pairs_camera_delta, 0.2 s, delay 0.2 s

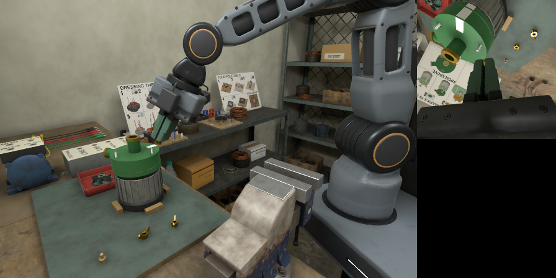R -95 -11 480, -44 86 26, 85 50 -18, 2. Base. Camera 1259, -2 -94 -34

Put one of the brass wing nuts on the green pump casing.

position x=-72 y=-25 z=-10 rotation rx=+6.0 ry=-7.3 rz=-22.3 grip=+1 | base forward=+0 left=+0 turn_left=+0.0
